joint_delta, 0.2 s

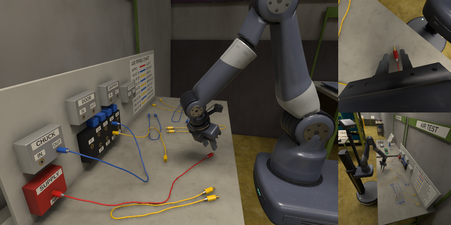R joints -6 30 111 -25 63 146, 341 -54 57, -29 -41 -86, -84 55 2, 30. Torso joints 505. Base. Camera 343 639 458, 21 -91 -37, -97 -22 0

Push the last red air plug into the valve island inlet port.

R508539499499470529500
